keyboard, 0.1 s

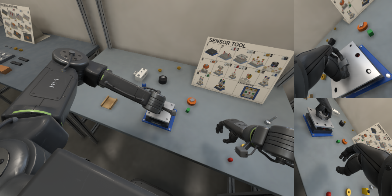R 292 460 190, 0 100 0, -13 0 99, 25, tips 13 21 104, 20 58 106, 5 58 105, -9 34 55, -18 32 50. L 68 527 361, 0 100 1, -33 1 -94, 8, tips 15 -25 91, 17 -53 92, 5 -37 53, -9 -36 47, -18 -35 42. Base. Head 22 50. Camera 593, 0 77 64, 100 0 0

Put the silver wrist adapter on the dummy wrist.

L> f3 x8
